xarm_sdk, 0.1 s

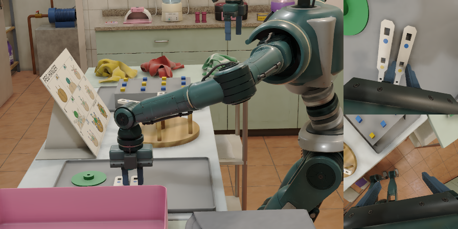R 364 -313 275, 0 0 -100, 0 -100 0, 110. L 340 554 18, -1 0 -100, -91 -42 1, 25. Base. Camera -362 1761 697, 41 -85 -32, -90 -43 -3
right.set_servo_cartesian([364.2, -312.9, 274.9, -180.0, 0.0, 0.0])
right.set_gripper_position(850)
left.set_servo_cartesian([340.4, 553.8, 17.8, 179.5, 0.2, -65.3])
left.set_gripper_position(194)
base.move(0.0, 0.0, 0.0)

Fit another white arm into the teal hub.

left.set_servo_cartesian([340.3, 552.8, 33.7, 179.6, 0.2, -65.4])
left.set_gripper_position(0)
